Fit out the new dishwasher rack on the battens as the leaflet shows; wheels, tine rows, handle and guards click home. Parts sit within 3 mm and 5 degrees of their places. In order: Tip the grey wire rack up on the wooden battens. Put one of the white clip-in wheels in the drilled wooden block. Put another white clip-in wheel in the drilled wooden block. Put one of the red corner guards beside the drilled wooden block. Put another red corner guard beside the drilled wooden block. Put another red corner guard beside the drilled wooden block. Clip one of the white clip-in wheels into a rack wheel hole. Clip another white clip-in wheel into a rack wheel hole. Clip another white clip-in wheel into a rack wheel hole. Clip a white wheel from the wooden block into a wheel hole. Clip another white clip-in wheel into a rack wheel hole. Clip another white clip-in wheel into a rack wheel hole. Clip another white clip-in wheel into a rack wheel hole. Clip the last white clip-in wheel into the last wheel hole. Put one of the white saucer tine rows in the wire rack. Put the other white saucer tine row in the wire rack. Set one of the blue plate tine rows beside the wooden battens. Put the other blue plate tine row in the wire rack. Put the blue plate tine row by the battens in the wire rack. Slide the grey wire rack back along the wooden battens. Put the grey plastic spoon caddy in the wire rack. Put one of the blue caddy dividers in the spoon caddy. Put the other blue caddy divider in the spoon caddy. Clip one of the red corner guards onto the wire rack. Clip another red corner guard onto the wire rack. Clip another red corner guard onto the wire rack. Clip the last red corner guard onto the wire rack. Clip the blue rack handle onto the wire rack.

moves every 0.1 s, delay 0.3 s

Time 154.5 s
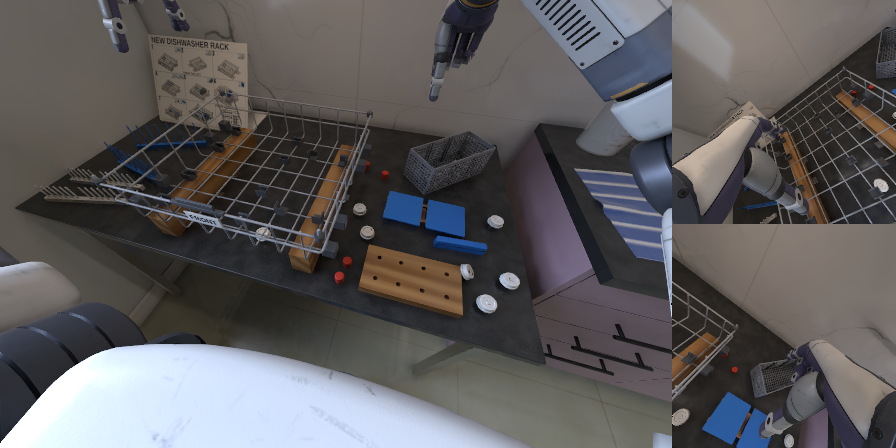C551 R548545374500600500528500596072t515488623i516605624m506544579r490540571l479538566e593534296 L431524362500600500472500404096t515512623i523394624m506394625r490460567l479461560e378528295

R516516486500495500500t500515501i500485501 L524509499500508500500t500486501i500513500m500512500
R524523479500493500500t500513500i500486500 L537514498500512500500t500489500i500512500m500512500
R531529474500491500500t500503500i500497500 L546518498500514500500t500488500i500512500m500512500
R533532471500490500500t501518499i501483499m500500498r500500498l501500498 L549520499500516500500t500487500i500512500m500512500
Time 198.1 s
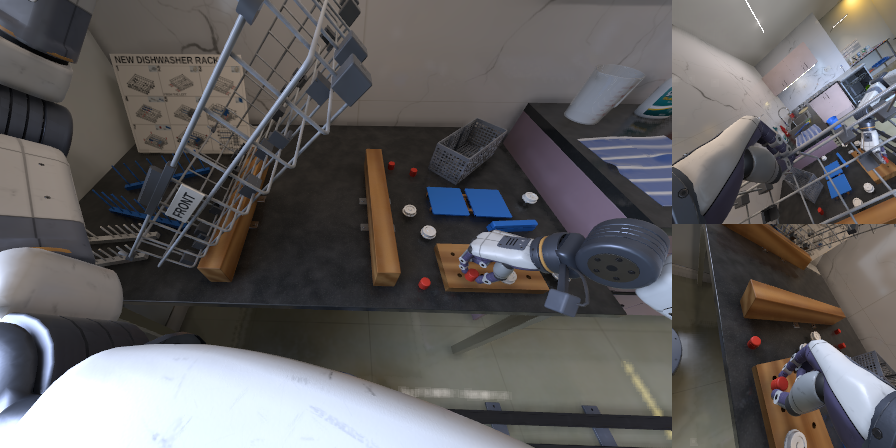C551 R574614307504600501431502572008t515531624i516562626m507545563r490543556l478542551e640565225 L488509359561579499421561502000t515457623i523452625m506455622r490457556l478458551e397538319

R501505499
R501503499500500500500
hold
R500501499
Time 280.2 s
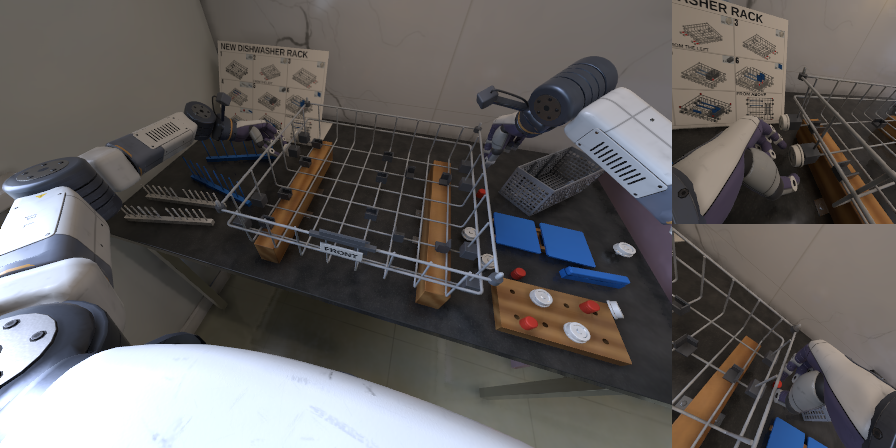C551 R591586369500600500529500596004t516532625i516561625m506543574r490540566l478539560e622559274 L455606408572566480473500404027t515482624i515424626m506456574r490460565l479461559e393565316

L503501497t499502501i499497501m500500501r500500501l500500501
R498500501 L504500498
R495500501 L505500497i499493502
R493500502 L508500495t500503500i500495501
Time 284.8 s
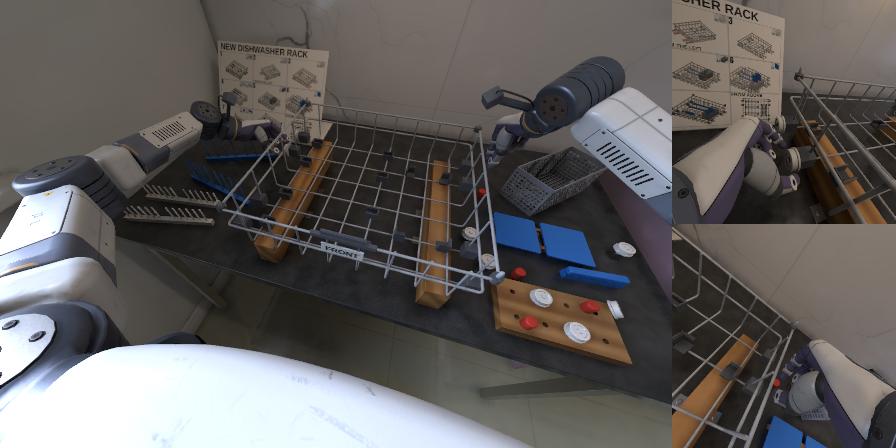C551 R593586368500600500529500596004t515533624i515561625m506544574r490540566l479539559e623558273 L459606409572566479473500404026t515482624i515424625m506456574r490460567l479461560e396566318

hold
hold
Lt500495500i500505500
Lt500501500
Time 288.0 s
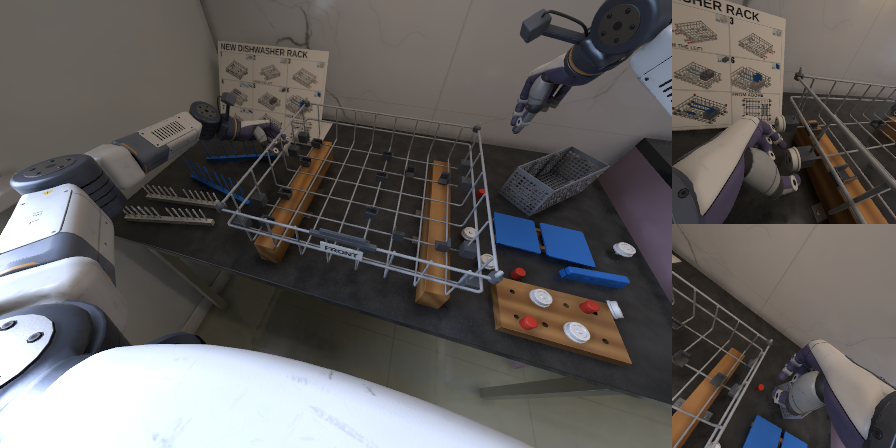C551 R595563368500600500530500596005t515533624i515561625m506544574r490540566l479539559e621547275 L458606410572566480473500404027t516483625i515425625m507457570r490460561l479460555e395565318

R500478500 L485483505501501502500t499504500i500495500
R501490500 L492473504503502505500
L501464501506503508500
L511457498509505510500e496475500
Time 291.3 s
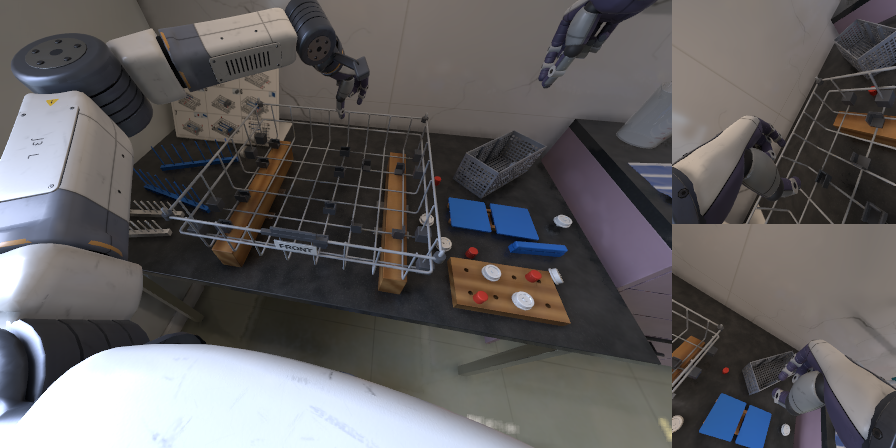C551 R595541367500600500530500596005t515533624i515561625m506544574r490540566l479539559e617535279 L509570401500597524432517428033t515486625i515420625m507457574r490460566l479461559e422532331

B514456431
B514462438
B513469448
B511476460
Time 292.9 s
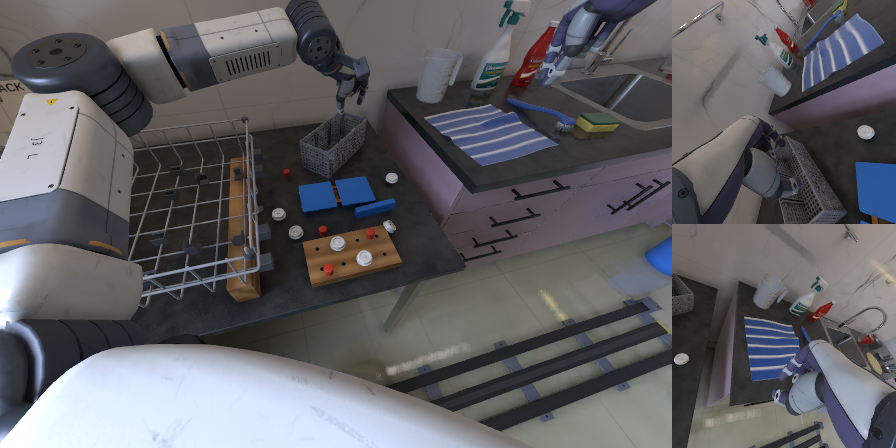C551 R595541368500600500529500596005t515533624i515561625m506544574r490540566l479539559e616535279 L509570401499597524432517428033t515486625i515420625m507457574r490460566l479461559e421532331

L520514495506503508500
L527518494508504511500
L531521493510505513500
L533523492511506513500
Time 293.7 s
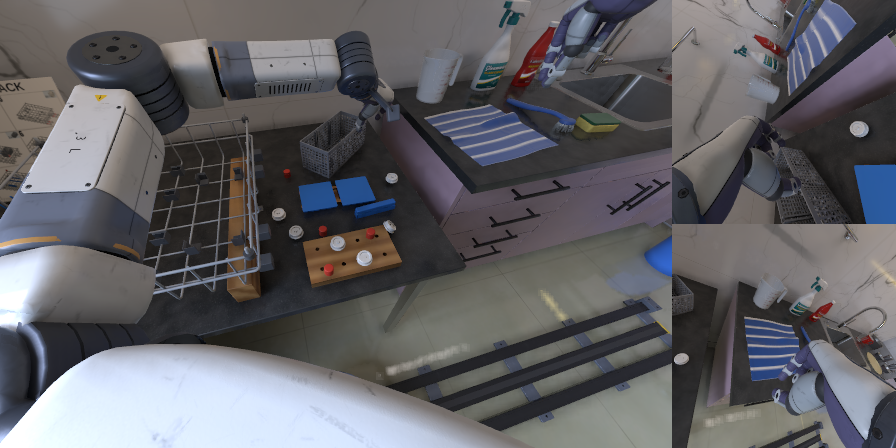C551 R595541368500600500529500596005t515533624i515561625m506544574r490540566l479539559e616535279 L523580398482590540423513437033t515486625i515420625m507457574r490460566l479461559e435533335

L529525493510505512500
L525526494509504510500
L517524496506503507500
L510523497503502504500
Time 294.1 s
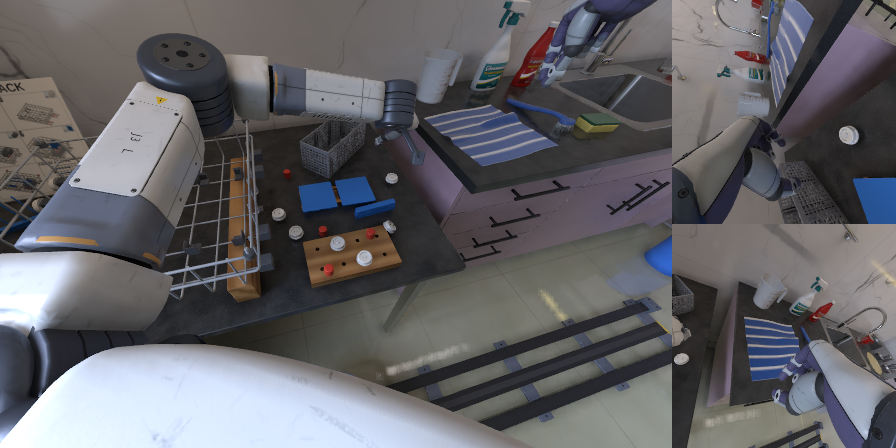C551 R595541368500600500529500596005t515533624i515561625m506544574r490540566l479539559e616535279 L535589396470579554417506444033t515486625i515420625m507457574r490460566l479461559e453534336

L503517499
L500511500e504504500
L500505500
hold
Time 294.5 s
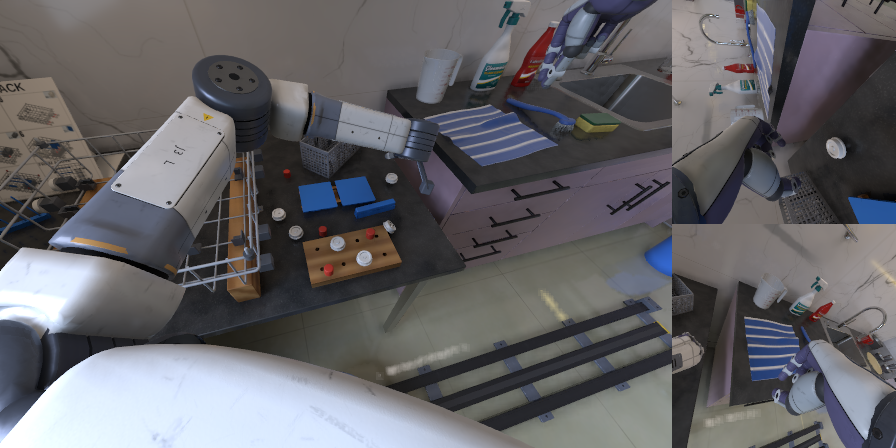C551 R595541368500600500529500596005t515533624i515561625m506544574r490540566l479539559e616535279 L545600394463567564414500450033t515486625i515420625m507457574r490460566l479461559e464540335

hold
hold
L500505500
L500511500
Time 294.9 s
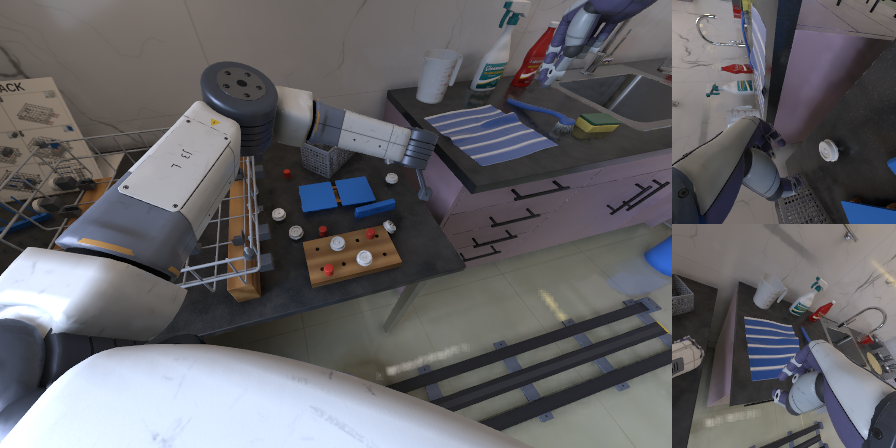C551 R595541368500600500529500596005t515533624i515561625m506544574r490540566l479539559e616535279 L545603394463567564414500450033t515486625i515420625m507457574r490460566l479461559e465541335

L500518500
L500522500501500501500
L501524500
L501523500
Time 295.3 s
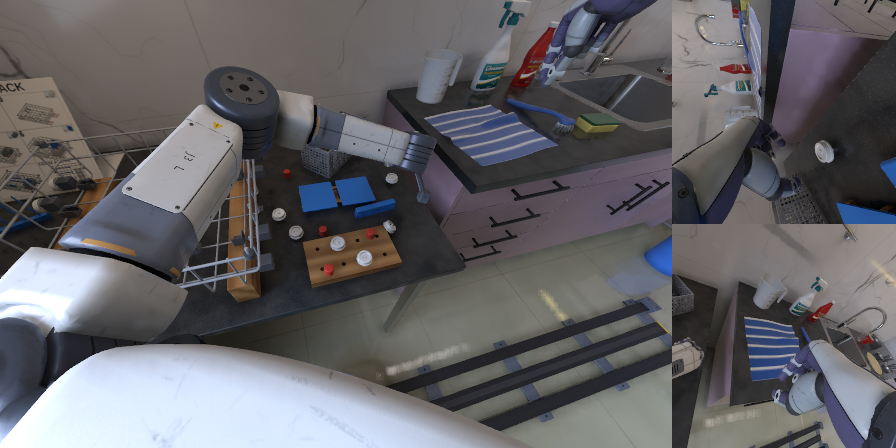C551 R595541368500600500529500596005t515533624i515561625m506544574r490540566l479539559e616535279 L545605394463567564414500450033t515486625i515420625m507457574r490460566l479461559e466543335

L500521500e504510499
L499518500500501500500
L500513500
L500509500
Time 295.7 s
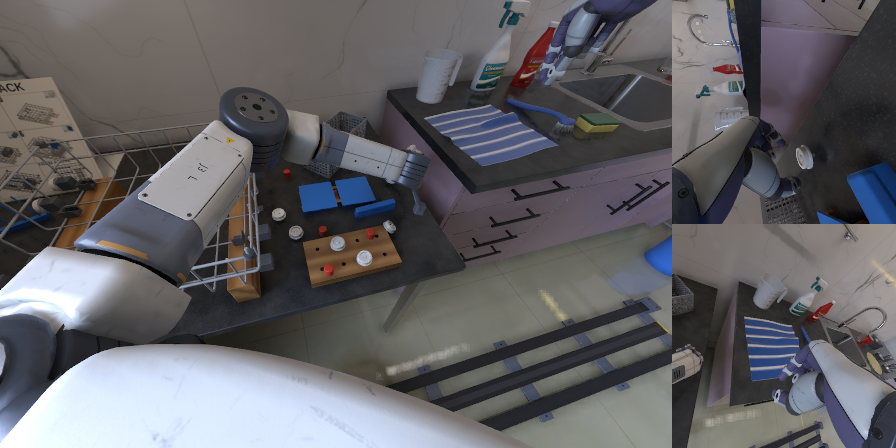C551 R595541368500600500529500596005t515533624i515561625m506544574r490540566l479539559e616535279 L545616394462566564414500450033t515486625i515420625m507457574r490460566l479461559e467549335

hold
hold
L500500500
Lt500494500i500505500
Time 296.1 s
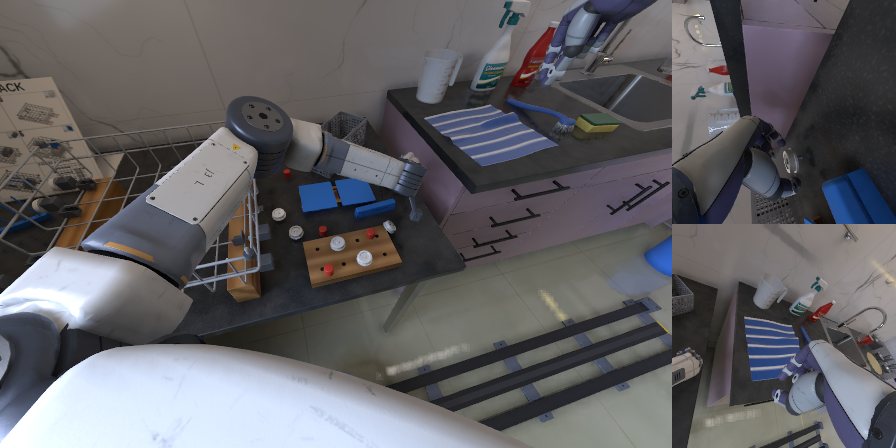C551 R595541368500600500529500596005t515533624i515561625m506544574r490540566l479539559e616535279 L545621394463566565413500450033t515486625i515420625m507457574r490460566l479461559e468552335

hold
Lt500494500i500505500
Lt500495500i500504500
Lt500496500i500504500
Lt500496500i500504500
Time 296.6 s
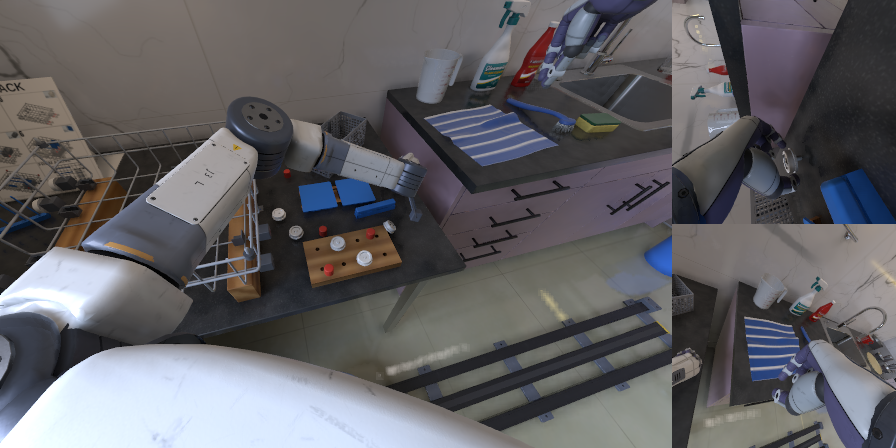C551 R595541368500600500529500596005t515533624i515561625m506544574r490540566l479539559e616535279 L545621394463567565413500450027t515483625i515423625m507457574r490460566l479461559e468553335

Lt500495500i500504500
Lt500495500i500504500
Lt500499499i500501500
Lt501495498i501504499
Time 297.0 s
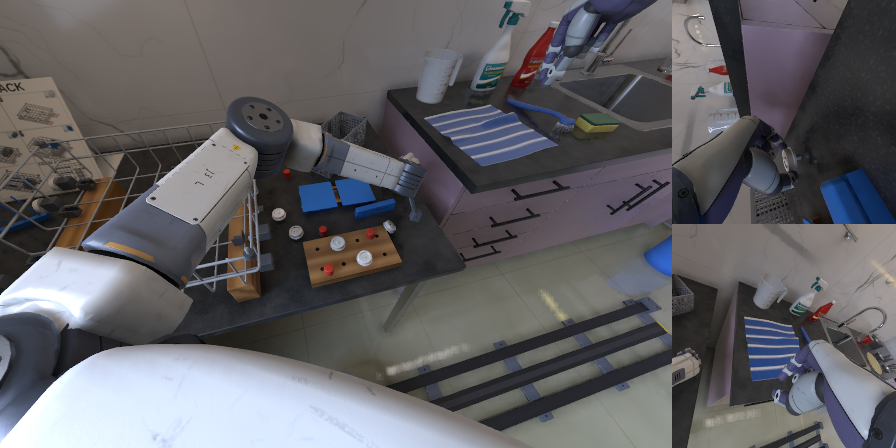C551 R595541368500600500529500596005t515533624i515561625m506544574r490540566l479539559e616535279 L545621394463567565413500450019t515477625i515429625m507457574r490460566l479461559e468553335

Lt501491498i501509498m500500497r500500497l500500498
Lt501487497i501512497l501500497
Lm500500497r500500497
Li502512497m500500497r500500497l501499498
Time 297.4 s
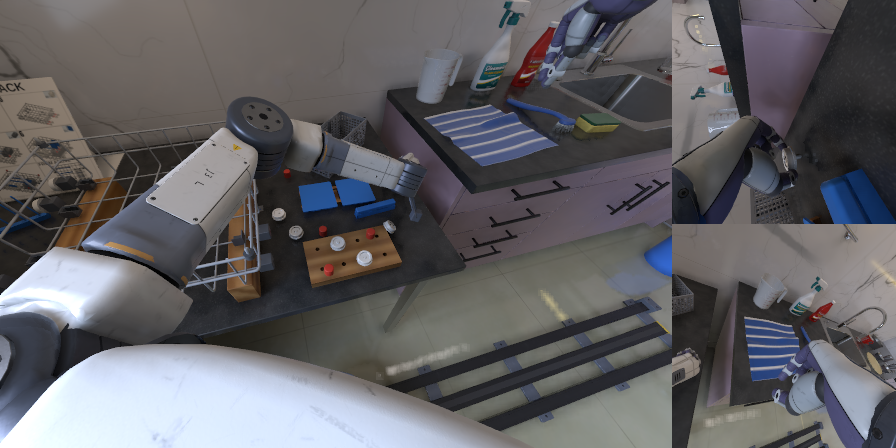C551 R595541368500600500529500596005t515533624i515561625m506544574r490540566l479539559e616535279 L545621394463567565413500450017t515475624i515430625m507457574r490460566l479461559e468553335

Lt501488497i502513497m500500497r500500497l500500498
Lm500500497r500500497l500500498
Lt501487497m500500497r500500497l500500498
R500502496 L500498500m500500497l500499498
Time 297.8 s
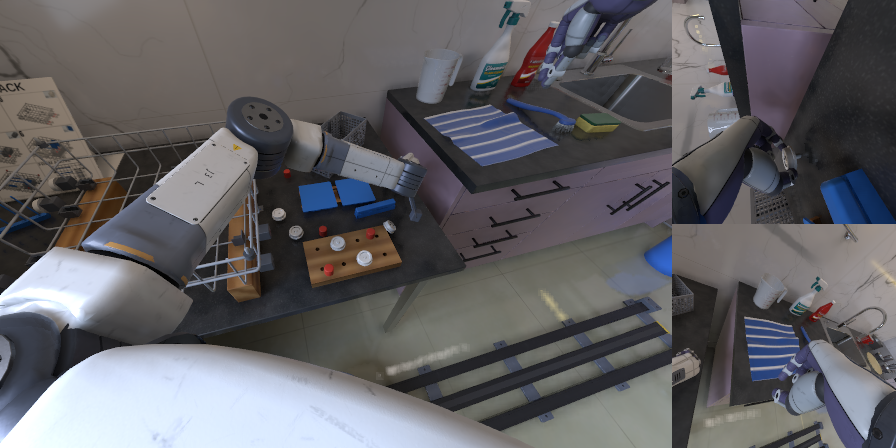C551 R595541368500600500529500596005t515533624i515561625m506544574r490540566l479539559e616535279 L545621394463567565413500450015t515474624i515431625m507457569r490460562l479460556e468553335

R501504490499501500500 L500495500m500500497r500499497l500499498
R502508480498502501500 L500488500l500499498
R502513468497503502500 L499479499m500499498
R503518459496504502500 L496470498498499498500r499499499l500499499e489481502
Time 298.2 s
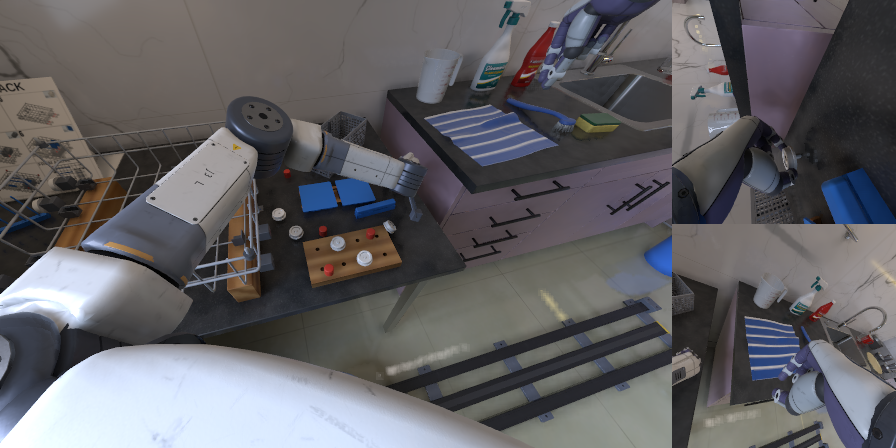C551 R595541367500600500529500596005t515533624i515561625m506544574r490540566l479539559e617535279 L545621394463567565413500450015t515474624i515431625m507457566r491460559l479460553e468552335

R503520454495504502500 L490464497496499495500e481475503
R503520452495504502500 L482462496494499492500
R502520452495504502500 L474463494491498488500m500499499r500498499
R502519455495505502500 L470465493489498486500
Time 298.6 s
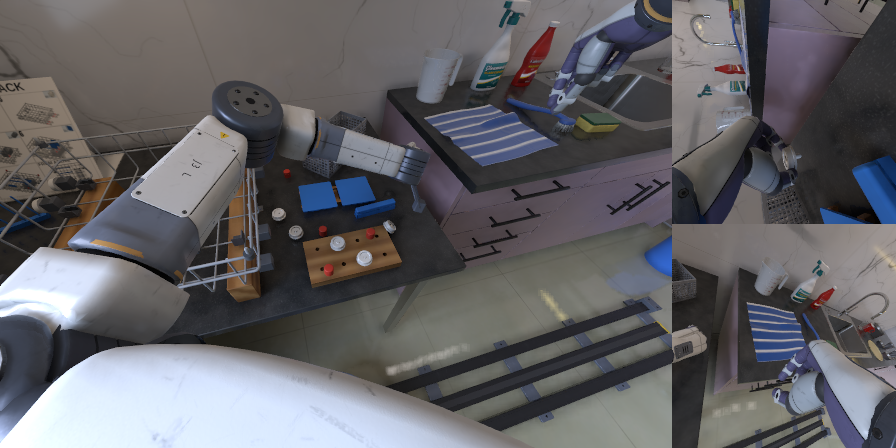C551 R595546354498600496533504594005t515533624i515561625m506544574r490540566l479539559e624540271 L544613393463568564413500450015t515474624i515431625m507456563r490459557l478459551e466547335

R503518456495505502500e515507468 L468465493488498486500e448483497
R502516463496503502500 L467466492488498486500e449483493
R502511474497502502500 L467465492488498485500
R501506486 L468465492488498485500
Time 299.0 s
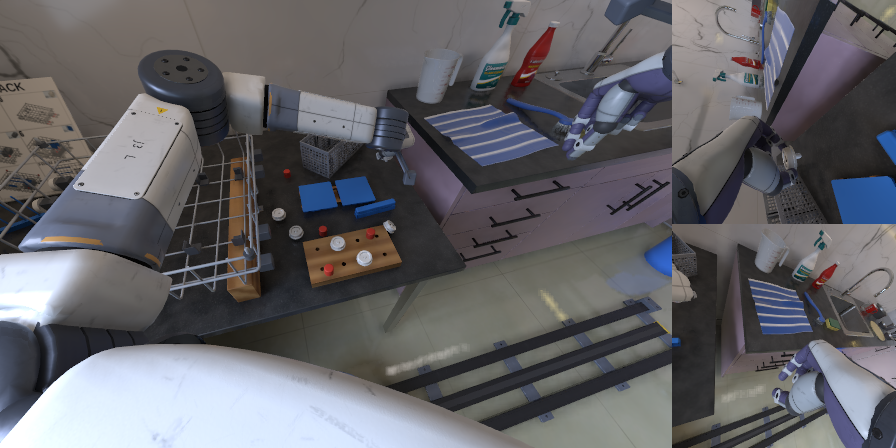C551 R597556332495599490540511591005t515533624i515561625m506544574r490540566l479539559e633545258 L533596390476582553416509447016t515474624i515431625m507455562r490457556l478458551e448538336

R500503495 L467467493488497486500
R499501500499500500500 L467467493487497486500
L468466493488498486500
L468467492489498486500
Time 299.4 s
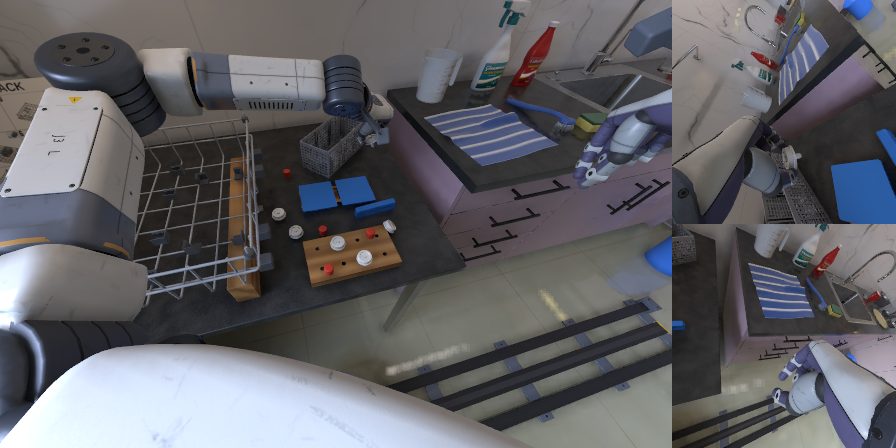C551 R597560322493599487543515589005t515533624i515561625m506544574r490540566l479539559e637547249 L520581386494593537420518442016t515474624i515431625m507455562r490457556l478458551e426533332

L469469493489498486500
L474474494490499488500e473500484
L483483496493499492500
L491490498496499496500
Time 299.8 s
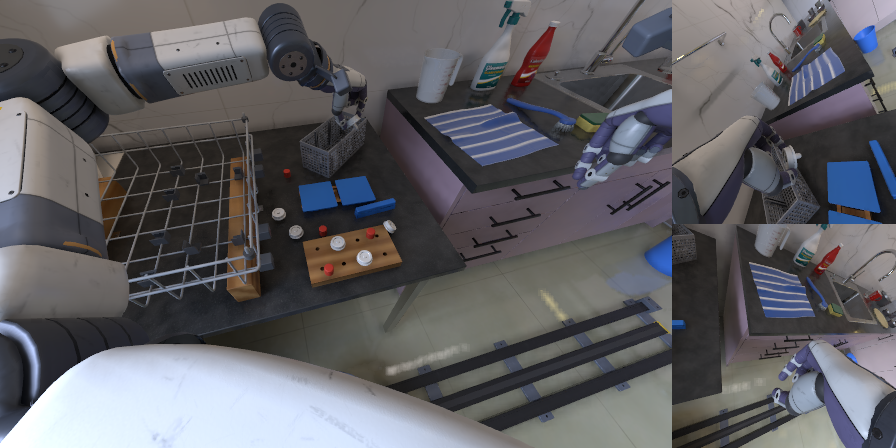C551 R597560322492599486543515589005t515533624i515561625m506544574r490540566l479539559e636547249 L507567382514597521427524436016t515474624i515431625m507455562r490457556l478458551e408533325

L497496499
R501500500
hold
hold
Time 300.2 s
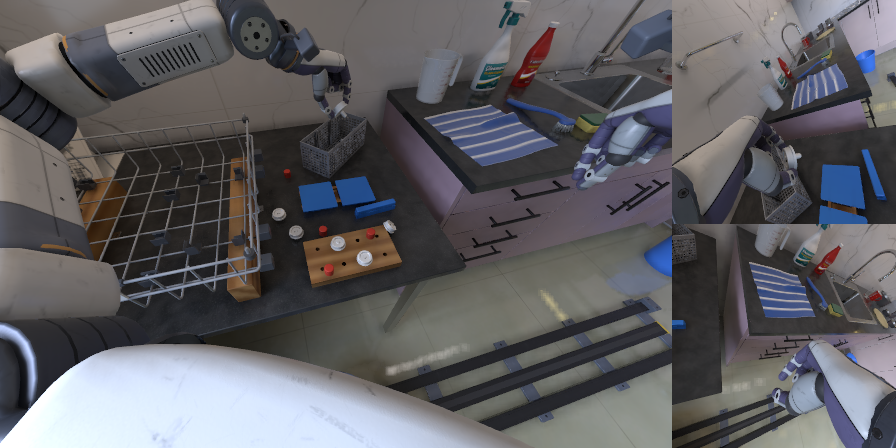C551 R597560322493599486543516589005t515533624i515561625m506544574r490540566l479539559e636547249 L500560380524596513431526433016t515474624i515431625m507455562r490457556l478458551e400533320

B499501503
B497504510
L499500500 B495509521
B493513533
B490517544
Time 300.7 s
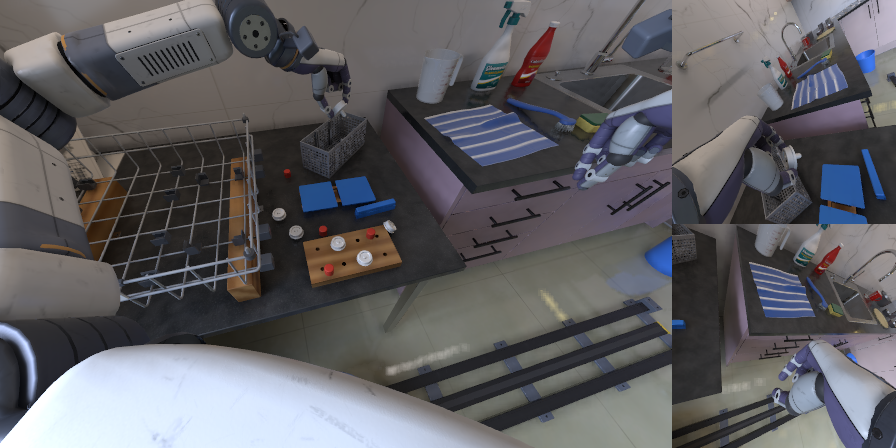C551 R597560322492599486543516589005t515533624i515561625m506544574r490540566l479539559e636547249 L500560380524596513431526433016t515474624i515431625m507455562r490457556l478458551e399533320

B488522553
Lt500488497i502514497 B488526560
B488529566
B488532572
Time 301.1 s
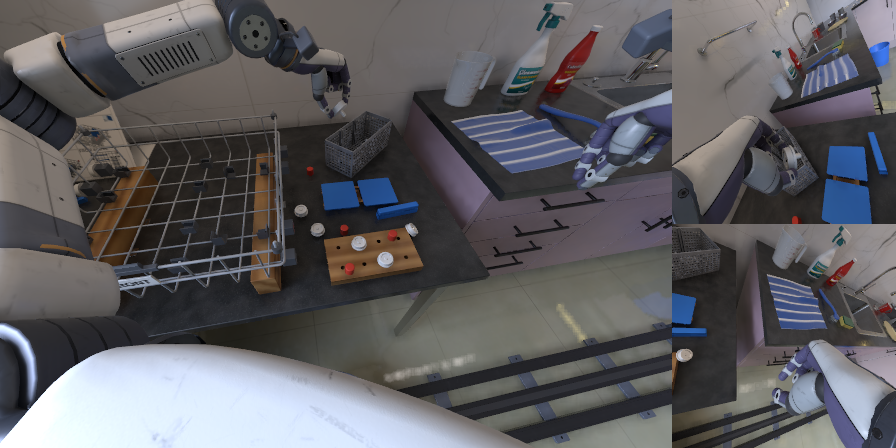C551 R597560322492599486543516589005t515533624i515561625m506544574r490540566l479539559e634547251 L500560380523596513431526433016t515474624i515431625m507455562r490457556l478458551e396533317

B489535575
B491536577
B493537577
B496536575
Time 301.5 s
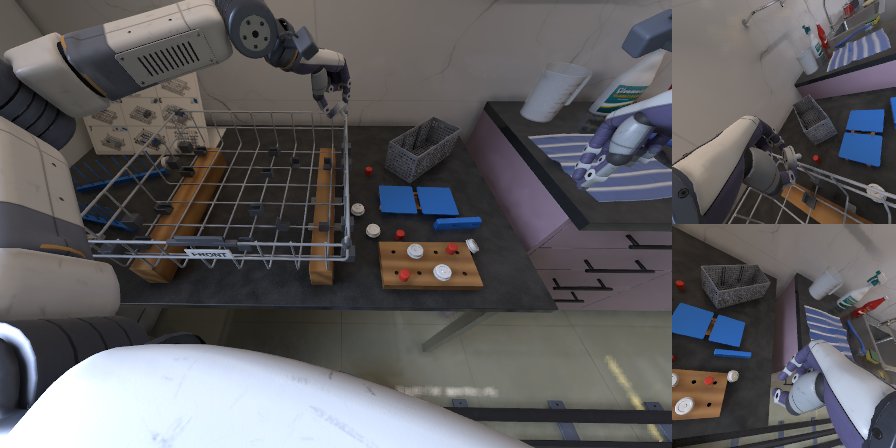C551 R597560322492599486543516589005t515533624i515561625m506544574r490540566l479539559e636547249 L500560380524596513431526433016t515474624i516431625m507455562r490457556l478458551e399533320

B498534571
B500531566
B501527559
B502523551
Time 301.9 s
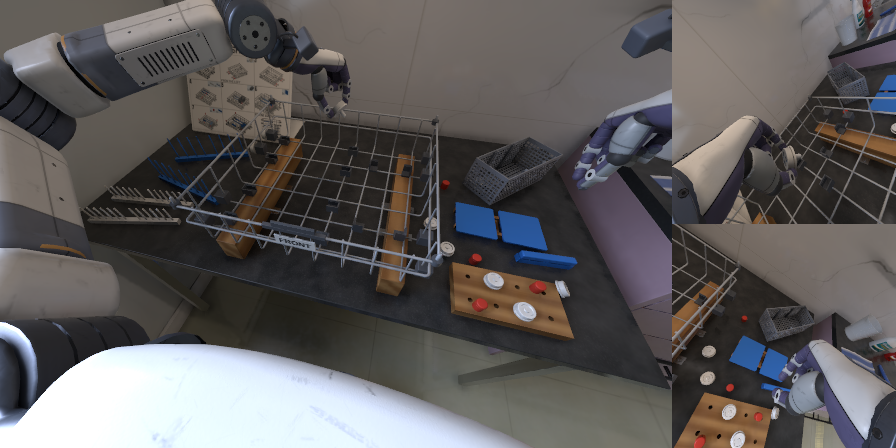C551 R597560322493599486543516589005t515533624i515561625m506544574r490540566l479539559e637547249 L500560380524596513431526433016t515474624i516431625m507455562r490457556l478458551e399533320

B503519543
B503515533
B502510522
B501504510
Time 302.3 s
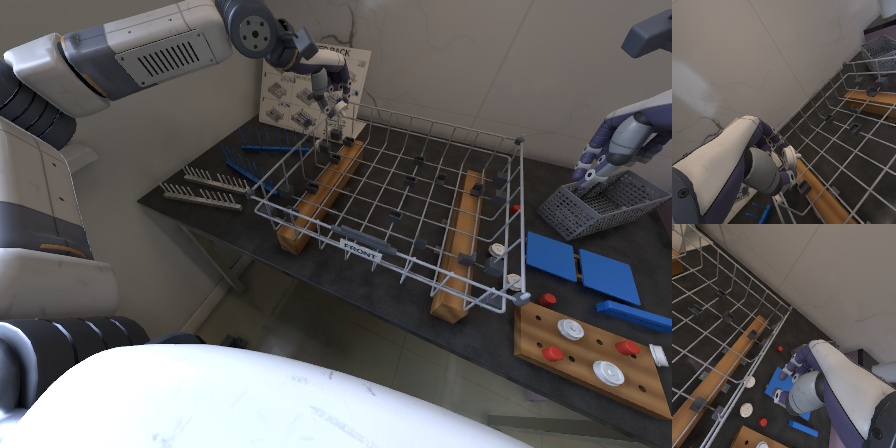C551 R598560322493599486543516589005t515533624i515561625m506544574r490540566l479539559e637547249 L500560380524596513431526433016t515474624i516431625m507455562r490457556l478458551e400533320

hold
hold
hold
hold
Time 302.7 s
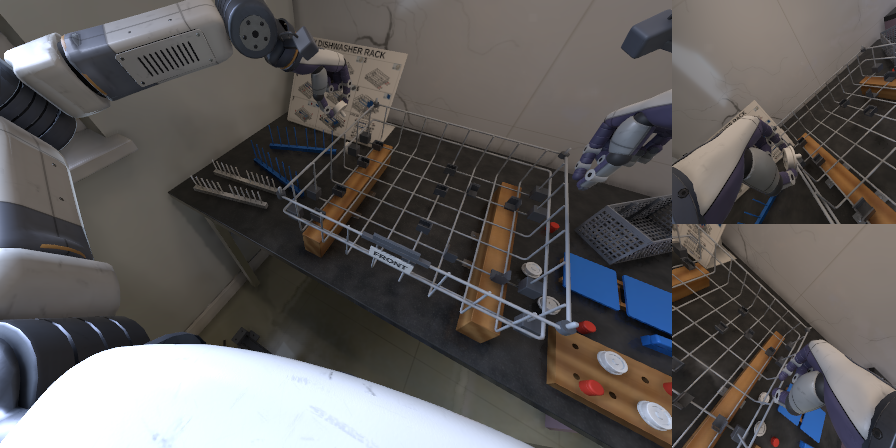C551 R598560322493599486543516589005t515533624i515561625m506544574r490540566l479539559e637547249 L500560380524596513431526433016t515474624i516431625m507455562r490457556l478458551e400533320

R499503493499501500500 L492500499499500499500
R501509484 L485500496498499497500
R502515470497502501500 L473502492496499494500
R501519460496504502500 L464504490493498492500
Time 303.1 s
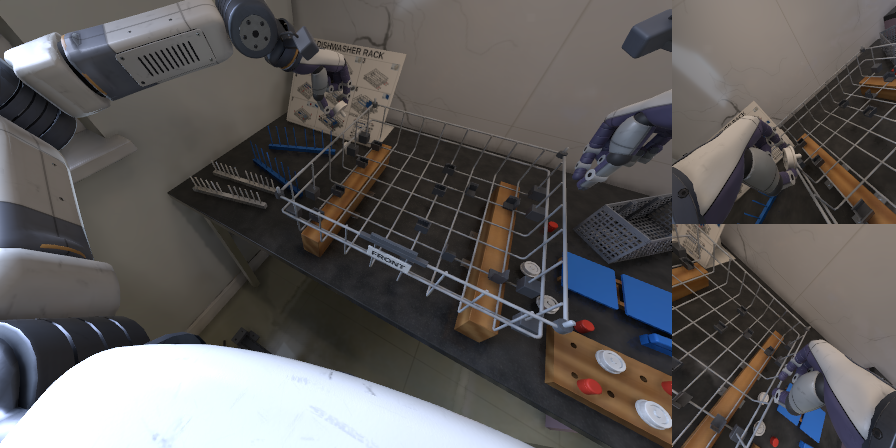C551 R597560322493599486543516589005t515533624i515561625m506544574r490540566l479539559e636547249 L500560380524596513431526433016t515474624i516431625m507455562r490457556l478458551e399533320

R500523455496504502500 L462513490492498491500
R500525455496504502500 L466523492492498490500
R501526463496503502500 L474536494491499489500
R500527474496502502500 L480544496491499488500t502487497
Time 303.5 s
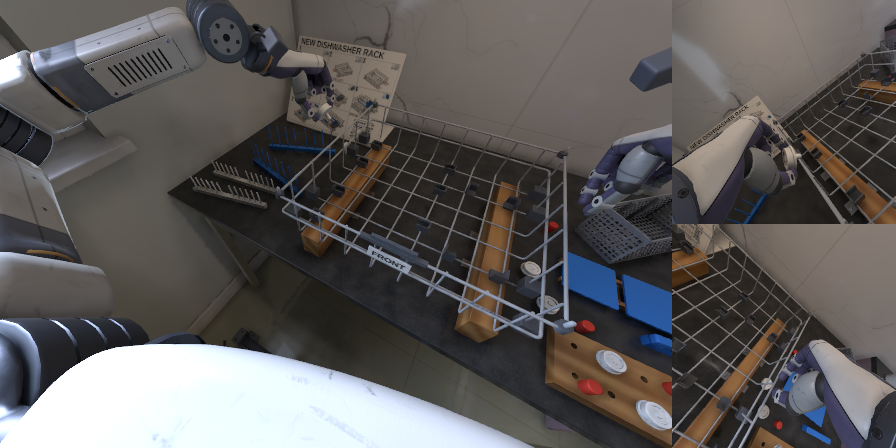C551 R598566310491598483546519587005t515533624i515561625m506544574r490540566l479539559e639549239 L490561377531595507434527430016t515474624i516431625m507455562r490457556l478458551e390538313

R499527487 L483548496491498489500
R498525496 L483549497491498489500e488515485
R498519500 L483549496491499489500e492515487
R499513501 L483547496492498489500e494515490
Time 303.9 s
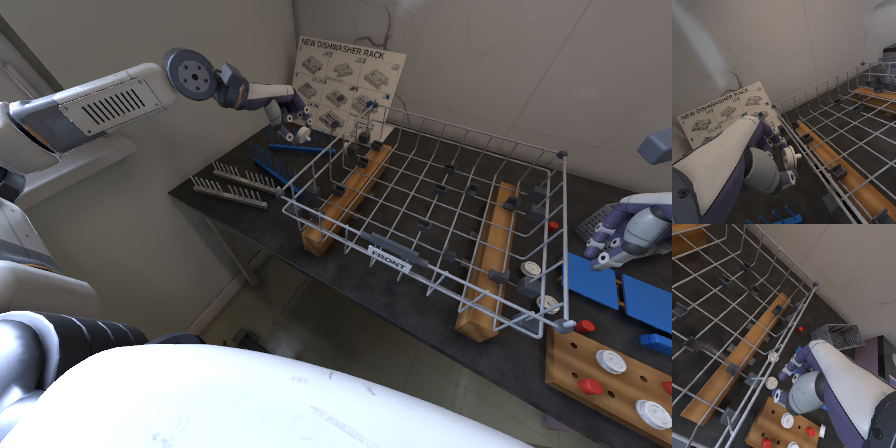C551 R598577294487597479549525584005t515533624i515561625m506544574r490540566l479539559e641552222 L479575374546589497440528425016t515474624i516431625m507455562r490457556l478458551e380547304

L487543496492498490500
L492535495494499492500
L500523494496500494500
R500500500 L505512493498500497500
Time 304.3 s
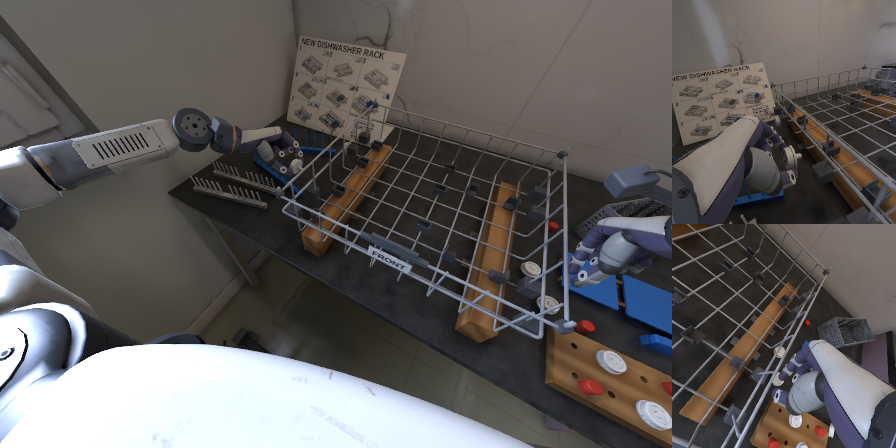C551 R597585293487597478549526583005t515533624i515561625m506544574r490540566l479539559e641553219 L473593371558580488446527420016t515474624i516431625m507455562r490457556l478458551e376554298

L507504494499500499500
L505501496
L503500498
hold
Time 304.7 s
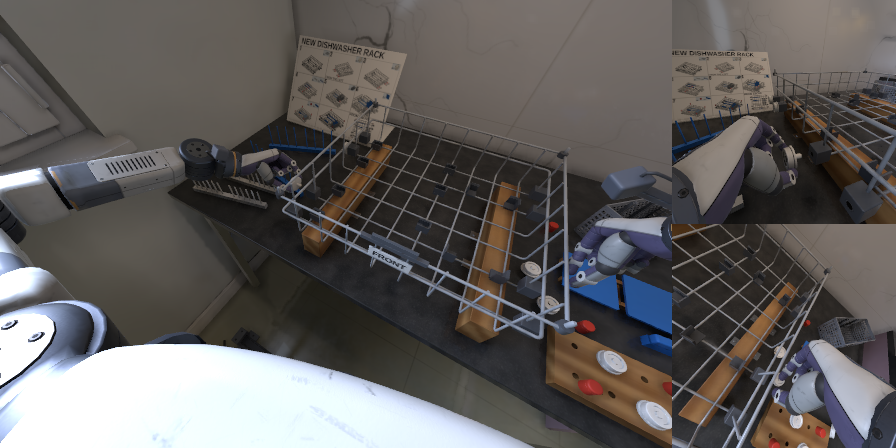C551 R597586293487597478549526583005t515533624i515561625m506544574r490540566l479539559e641553219 L471606369567572483450527417016t515474624i516431625m507455562r490457556l478458551e376558297

hold
hold
R500500501 L501500500
R499500502 L502500499501499501500
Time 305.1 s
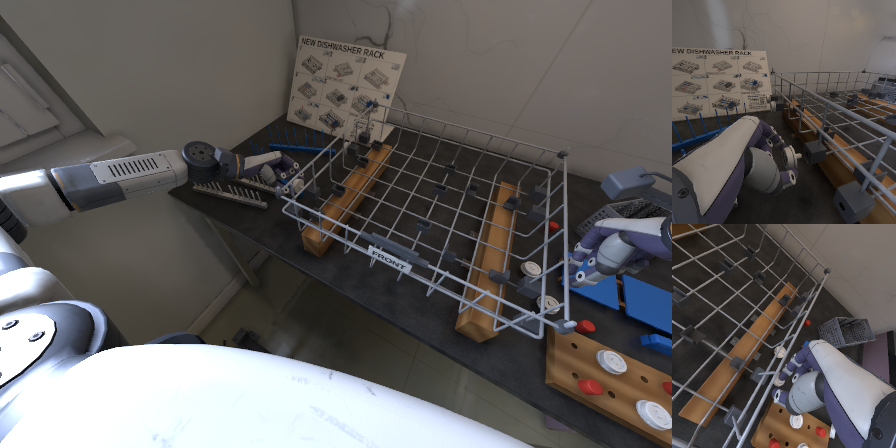C551 R597586293487597478549526583005t515533624i515561625m506544574r490540566l479539559e641553219 L473606368567572483451526417016t515474624i516431625m507455562r490457556l478458551e376558297

R498501502 L503500497501498502500
R497501502 L504500497501497502500
R497500502 L505500496
R497500502 L505500496
L505500497500499500500
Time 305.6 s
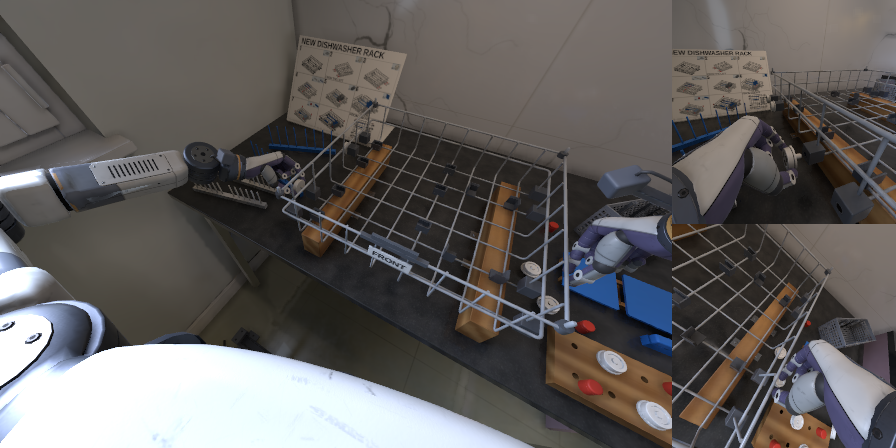C551 R596586294487597478549526583005t515533624i515561625m506544574r490540566l479539559e641553220 L473606367566573485452526417016t515474624i516431625m507455562r490457556l478458551e376558297

L506500497
L506500496
L506500496
Ri500501500 L505500496
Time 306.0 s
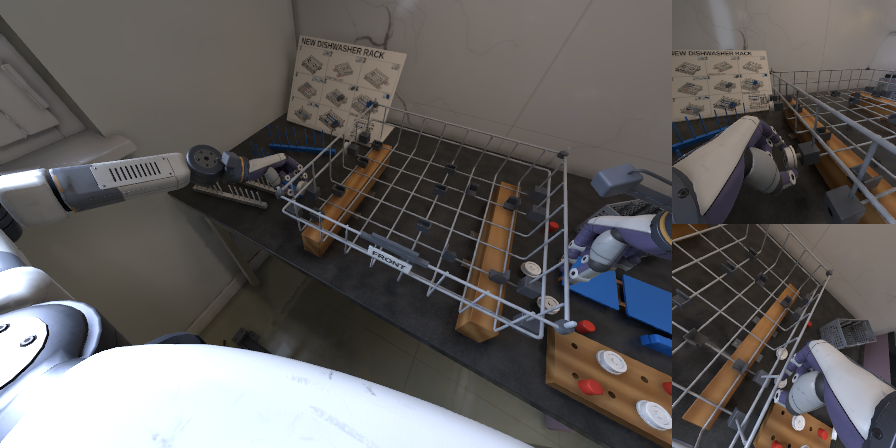C551 R596586294487597478549526583005t515533624i515561625m506544574r490540566l479539559e641554222 L475606366566574486453526416016t515474624i516431625m507455562r490457556l478458551e376557297

L504500497
R500500500
hold
hold
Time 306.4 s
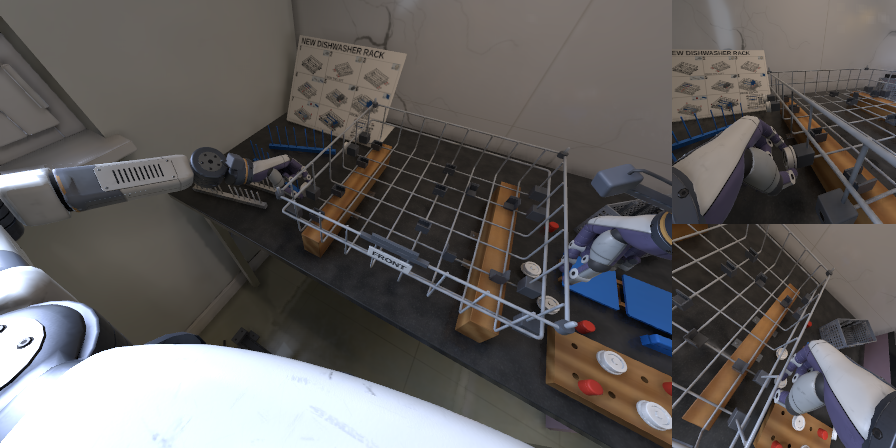C551 R595586294487597478549526583005t515533624i515561625m506544574r490540566l479539559e641554221 L478606364566574486453526416016t515474624i515430625m507455562r490457556l478458551e376557297

L499500500t501494499i501507499
L498500501t500499500i500499500
Lt500502500i500498500
Lt500504500i500496500
Lt500507500i500495500m500501503r500501502l500501501
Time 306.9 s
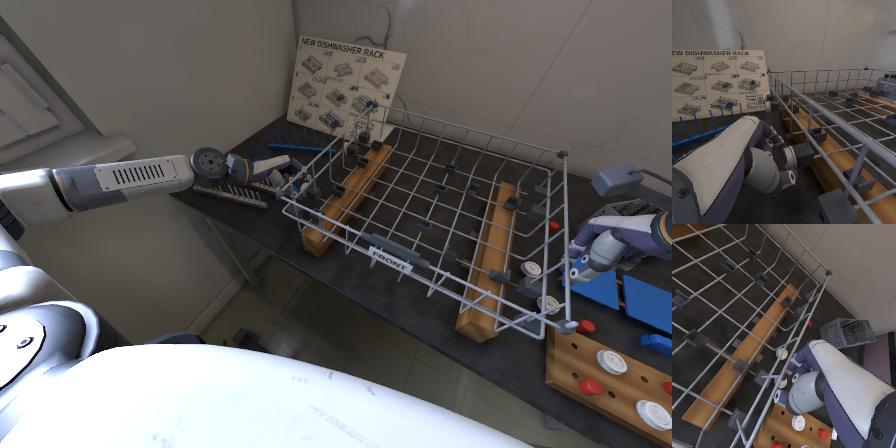C551 R596586294487597478549526583005t515532624i515561625m506544574r490540566l479539559e641554222 L478606364566574486453526416017t515474624i515430625m507455562r490457556l478458551e376557297

Lt500506500m500501506r500504504l500500503
Li500498500m499500507r500501505l500501504
L500500501m499500506r500501503l501503504
L498500502m500500505r500499505l501502505
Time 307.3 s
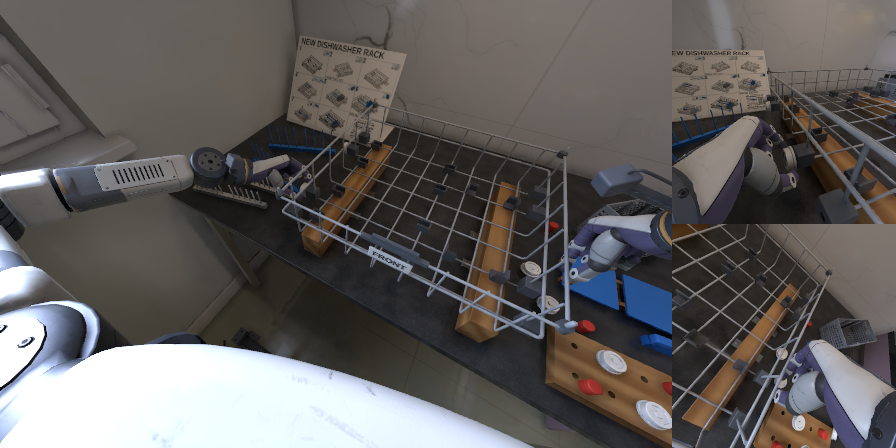C551 R596586294487597478549526583005t515532624i515561625m506544574r490540566l479539559e641554222 L478606364566574486453526416024t515479624i515425625m507455564r490458557l478459552e376557297

L496500502m500501504
L493500502m500501503
Ri500501501 L491501500r500500502l500500501
L491502495l500500501
